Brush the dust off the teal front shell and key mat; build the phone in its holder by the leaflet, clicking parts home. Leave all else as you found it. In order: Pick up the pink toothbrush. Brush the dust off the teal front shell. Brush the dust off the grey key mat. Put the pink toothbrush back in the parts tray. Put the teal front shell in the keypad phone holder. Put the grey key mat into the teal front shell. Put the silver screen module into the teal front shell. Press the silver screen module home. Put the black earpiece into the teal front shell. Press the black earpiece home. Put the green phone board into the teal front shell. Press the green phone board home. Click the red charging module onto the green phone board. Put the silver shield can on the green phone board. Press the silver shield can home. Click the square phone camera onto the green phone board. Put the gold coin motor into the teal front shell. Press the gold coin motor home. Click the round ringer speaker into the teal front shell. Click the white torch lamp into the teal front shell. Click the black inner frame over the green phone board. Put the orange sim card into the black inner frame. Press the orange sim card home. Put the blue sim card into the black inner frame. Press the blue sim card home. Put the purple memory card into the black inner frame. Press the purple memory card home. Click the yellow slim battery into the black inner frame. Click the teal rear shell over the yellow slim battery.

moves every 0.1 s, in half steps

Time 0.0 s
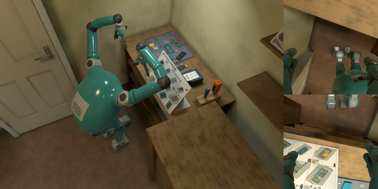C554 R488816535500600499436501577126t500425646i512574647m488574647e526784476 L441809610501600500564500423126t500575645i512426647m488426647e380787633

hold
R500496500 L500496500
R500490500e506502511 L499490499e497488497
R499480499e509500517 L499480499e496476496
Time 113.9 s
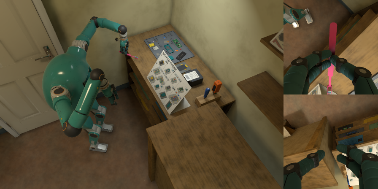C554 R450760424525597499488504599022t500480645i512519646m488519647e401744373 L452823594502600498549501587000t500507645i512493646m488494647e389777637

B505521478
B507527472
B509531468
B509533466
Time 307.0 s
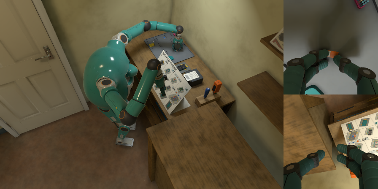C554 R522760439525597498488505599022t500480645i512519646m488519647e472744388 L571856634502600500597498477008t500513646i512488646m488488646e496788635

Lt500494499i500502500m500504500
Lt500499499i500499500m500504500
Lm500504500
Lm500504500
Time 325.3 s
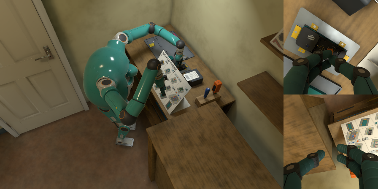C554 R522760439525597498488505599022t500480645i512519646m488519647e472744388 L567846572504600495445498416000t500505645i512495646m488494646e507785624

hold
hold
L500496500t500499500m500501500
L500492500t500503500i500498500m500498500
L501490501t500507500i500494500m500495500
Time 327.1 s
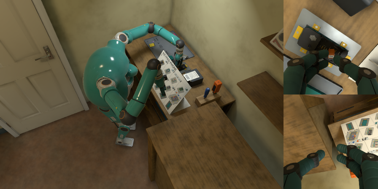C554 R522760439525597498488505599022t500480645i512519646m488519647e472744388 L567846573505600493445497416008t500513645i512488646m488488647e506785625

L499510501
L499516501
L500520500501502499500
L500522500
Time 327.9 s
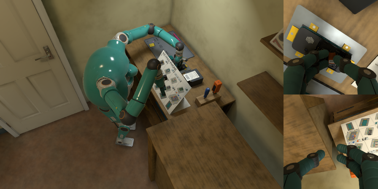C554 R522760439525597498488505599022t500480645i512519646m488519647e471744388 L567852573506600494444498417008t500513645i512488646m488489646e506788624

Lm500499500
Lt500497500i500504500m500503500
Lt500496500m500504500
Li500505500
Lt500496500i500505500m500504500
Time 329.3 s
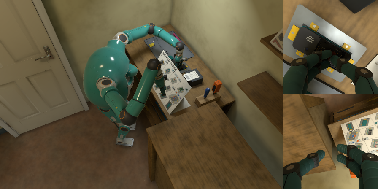C554 R522760439525597498488505599022t500480645i512519646m488519647e472744388 L567851573506600494444498417000t500508645i512494646m488492646e506787625

L500478500
L500484500m500501500
L500492500t500499499
hold
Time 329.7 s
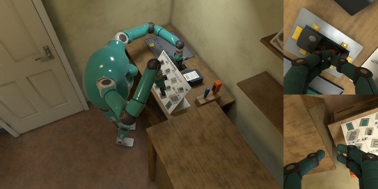C554 R522760439525597498488505599022t500480645i512519646m488519647e472744388 L567848573506600494445498417000t500507644i512495646m488494646e506786625

R500500500 Lt500499500m500501500
L500496500t500501500i500499500m500499500
L500490500t500503501i500496501m500497501
L500484500t500506501i500494501m500495501
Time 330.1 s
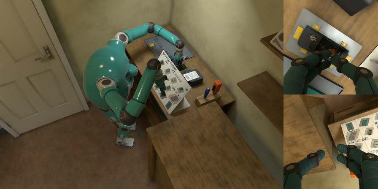C554 R522760439525597498488505599022t500480645i512519646m488519647e472744388 L567846573506600494444498417000t500508644i512493646m488492646e506785625

L500484500i500494501m500495501
L500490500
hold
L500500500
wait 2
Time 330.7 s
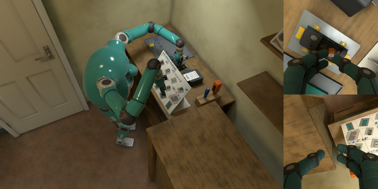C554 R522760439525597498488505599022t500480645i512519646m488519647e472744388 L567844573506600494444498417008t500513645i512488647m488488647e506784625

L500500500500486500500
L500500500499468501500
L500502500497446503500
L501502499496428504500
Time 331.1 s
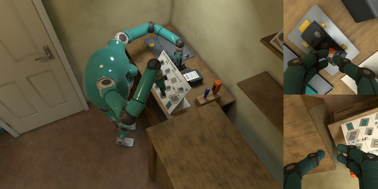C554 R522760439525597498488505599022t500480645i512519646m488519647e472744388 L567844573506600494472496404008t500513645i512488647m488488647e506785625

L501502499496420504500
L501502499497420506500
L500502500497420506500
L500502500496418504500
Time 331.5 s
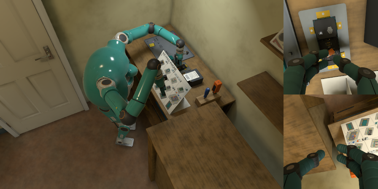C554 R522760439525597498488505599022t500480645i512519646m488519647e472744388 L567845573505600494533493406008t500513645i512488647m488488647e507786625

L500502500496418504500
L501502499496418504500
L501502499496418504500
L500502500497418506500
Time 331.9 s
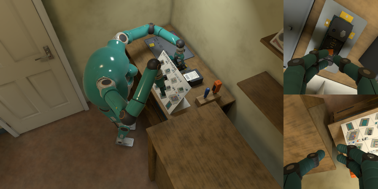C554 R522760439525597498488505599022t500480645i512519646m488519647e472744388 L567845573505600494581492443008t500513645i512488647m488488647e507787624

L501502501497418506500
L501502501496418504500
L501502499496418504500
L501502499497418506500
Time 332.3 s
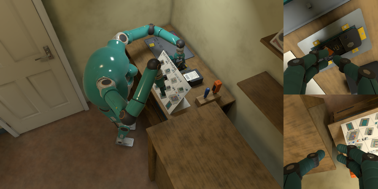C554 R522760439525597498488505599022t500480645i512519646m488519647e472744388 L568845573505600494600495501008t500513645i512488647m488488647e507789624

L500502500497418506500
L500502500496418504500
L500500500496418504500
L500502500496418504500
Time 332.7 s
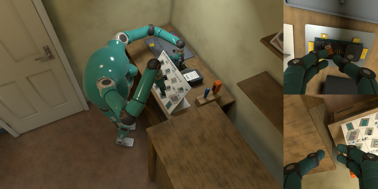C554 R522760439525597498488505599022t500480645i512519646m488519647e472744388 L568846573505600493581500559008t500513645i512488647m488488647e506790624

L501502499497426506500
L501500499497436506500
L501500499497452503500
L500502500499466501500
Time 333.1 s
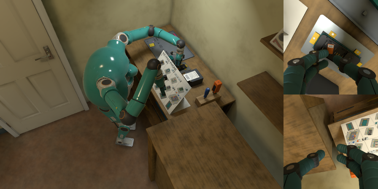C554 R522760439525597498488505599022t500480645i512519646m488519647e472744388 L568846573505600493548504588008t500513645i512488647m488488647e506792623

L500502500499480501500
L500500500
hold
hold
L500504500
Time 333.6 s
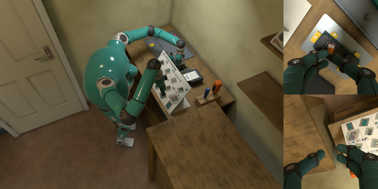C554 R522760439525597498488505599022t500480645i512519646m488519647e472744388 L568846573504600493543505590008t500513645i512488647m488488647e506792623

L500510500501500501500
L501516501503502503500
L501518501
L500520500501500501500
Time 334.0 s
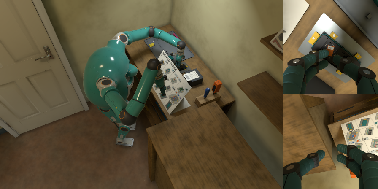C554 R522760439525597498488505599022t500480645i512519646m488519647e472744388 L568849573503600494544504590008t500513645i512488647m488488647e507793622

L500520500
L500516500
L500510500
hold
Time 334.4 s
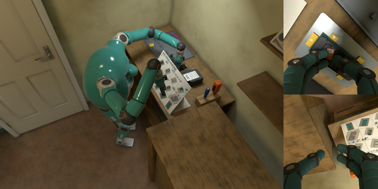C554 R522760439525597498488505599022t500480645i512519646m488519647e472744388 L568852573503600494543504590008t500513645i512488647m488488647e507795622

L500502500
Lt500496500i500505500m500505500
hold
Lt500501500m500505500
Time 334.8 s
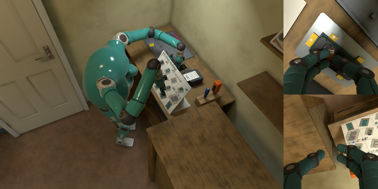C554 R522760439525597498488505599022t500480645i512519646m488519647e472744388 L568852573503600494543504590003t500512646i512491647m488492647e507794622

Lt500501500i500506500m500505500
Lt500497499i500501499m500502499
Lt500496499i500501499
hold
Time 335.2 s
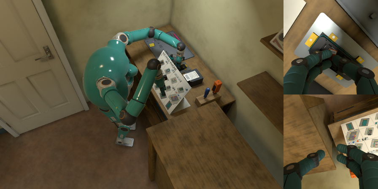C554 R522760439525597498488505599022t500480645i512519646m488519647e472744388 L568852573503600495543504590000t500511645i512494646m488495646e507795622

Lt500496499
L499500496
L499494496
L499488496
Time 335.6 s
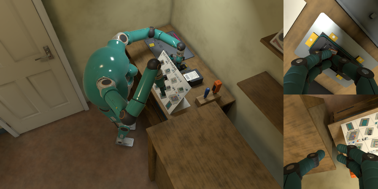C554 R522760439525597498488505599022t500480645i512519646m488519647e472744388 L568852573503600495543504590000t500511646i512494646m488494646e507794622

L499482499
L499478499
L501478501t500498499i500501500m500501500
L501488501
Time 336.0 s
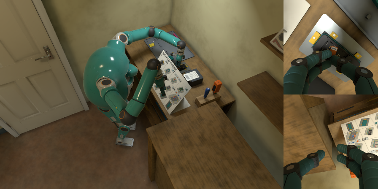C554 R522760439525597498488505599022t500480645i512519646m488519647e471744388 L568847573503600494543504590000t500508644i512494646m488495646e507793622

hold
hold
L500494500
L500486500t500502500i500498500m500498500
L500484500t500504501i500495500m500495500
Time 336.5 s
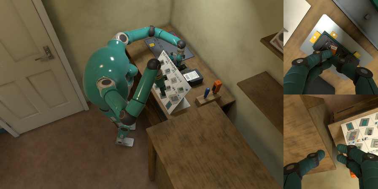C554 R522760439525597498488505599022t500480645i512519646m488519647e472744388 L568846573503600494543504590000t500507644i512495646m488495646e507792622

L500486500t500506502i500494501m500493501
L500490500i500495501
Lt500503501
Lt500501500
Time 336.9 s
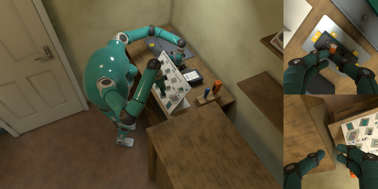C554 R522760439525597498488505599022t500480645i512519646m488519647e472744388 L568844573503600494543504590007t500513646i512489647m488488647e507791622

Li500499500
L500502500500502500500
L500506500503516500500
L499510501507530499500
L500510503510536499500
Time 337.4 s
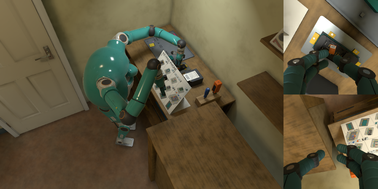C554 R522760439525597498488505599022t500480645i512519646m488519647e472744388 L568845573503600497553501585008t500513646i512488646m488488647e508791622

L500510503508534500500
L500506503504520501500
hold
L500500500
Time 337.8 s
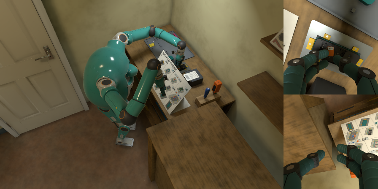C554 R522760439525597498488505599022t500480645i512519646m488519647e472744388 L568846574502600500566499575008t500513646i512488646m488488647e509791621

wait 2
L500504500501500499500
L499510499
L499516499
L500518500
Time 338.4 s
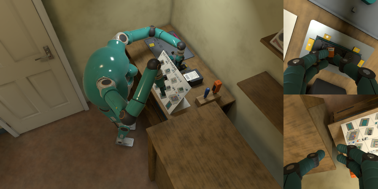C554 R522760439525597498488505599022t500480645i512519646m488519647e472744388 L568848574503600501566498575008t500513646i512488646m488488647e508791621

L500520500
L500520500
L500516500
L500510500
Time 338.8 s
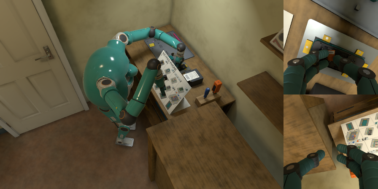C554 R522760439525597498488505599022t500480645i512519646m488519647e472744388 L568852574503600501566498575008t500513646i512488646m488488647e508793620

hold
hold
hold
L500506500500500497500m500499500
L499506501499500493500
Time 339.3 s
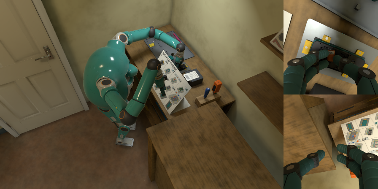C554 R522760439525597498488505599022t500480645i512519646m488519647e472744388 L568853574505600501566496575007t500513645i512488646m488488646e508793621

hold
L500506500
hold
Lt500495500i500504500m500504500
hold
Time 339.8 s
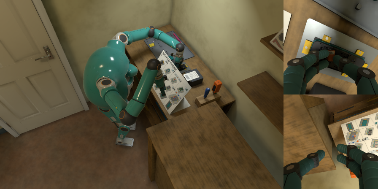C554 R522760439525597498488505599022t500480645i512519646m488519647e472744388 L568853574506600500566496575005t500511646i512489646m488490647e507793622

Lm500505500
Lt500495500i500504501m500505500
Lt500500499
Li500504501
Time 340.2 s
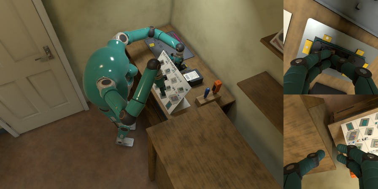C554 R521760439525597498488505599022t500480645i512519646m488519647e472744388 L568852573506600500566496575000t500509646i512492647m488494647e507793622

Lt500497498i500501499
Lt500495499i500501499m500502499
hold
hold
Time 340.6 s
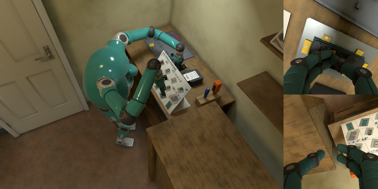C554 R522760439525597498488505599022t500480645i512519646m488519647e472744388 L568853574506600500566496575000t500507645i512493646m488495647e507793622

L497504500
L497498500
L497492500
L500484500
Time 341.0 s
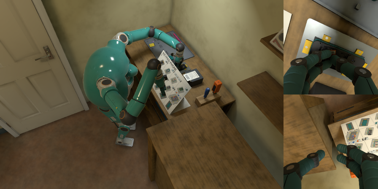C554 R522760439525597498488505599022t500480645i512519646m488519647e472744388 L568852574506600500566496575000t500507646i512493646m488495646e507793622

L500478500
L500476500
L500480500
L501486499
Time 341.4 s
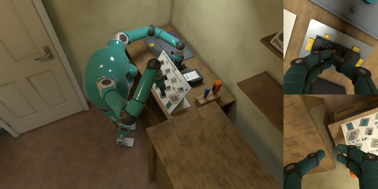C554 R522760439525597498488505599022t500480645i512519646m488519647e471744388 L568847574506600500566496575000t500507646i512493646m488495647e507791622

hold
L500498500
hold
hold
L506488508500490500500
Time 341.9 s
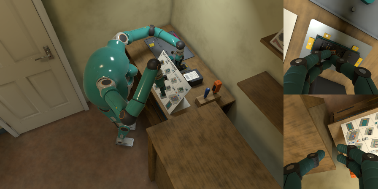C554 R522760439525597498488505599022t500480645i512519646m488519647e472744388 L568846574506600500565496576000t500507646i512493646m488495647e507791622

L511478520499478501500
L520478537497454503500
L527484552497430503500
L533490561497420503500
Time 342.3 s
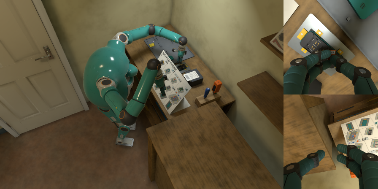C554 R522760439525597498488505599022t500480645i512519646m488519647e472744388 L573842583504600500530499595000t500507646i512493646m488495647e507789623

L533494564497420503500
L533498564499420504500
L533502561499422504500
L527508552500432503500
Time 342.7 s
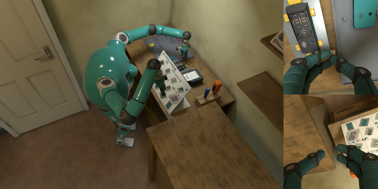C554 R522760439525597498488505599022t500480645i512519646m488519647e472744388 L580842596501600499471501596000t500507646i512493646m488495647e509788622

L521514541501448501500
L514516525500470500500
L507516513
L501510504501500499500
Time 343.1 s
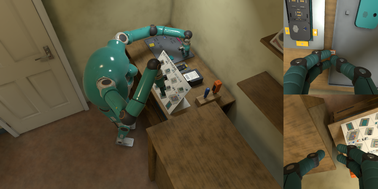C554 R522760439525597498488505599022t500480645i512519646m488519647e472744388 L582845601500600499454501589000t500507646i512493646m488495647e510789620

hold
L500502500
hold
hold
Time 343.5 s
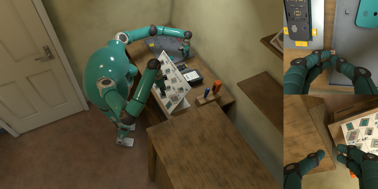C554 R522760439525597498488505599022t500480645i512519646m488519647e472744388 L582845601501600499454501589000t500507646i512493646m488495647e510789620

B498496500
B495489500
B492482501
B489476501
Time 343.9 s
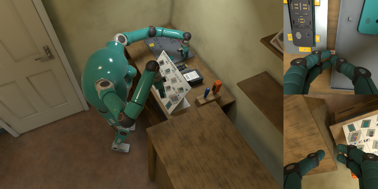C554 R519760434525597498488505599022t500480645i512519646m488519647e469744384 L579845597500600499454501589000t500507646i512493646m488495647e507789616

B487471501
B486468501
B486468501
B487469501
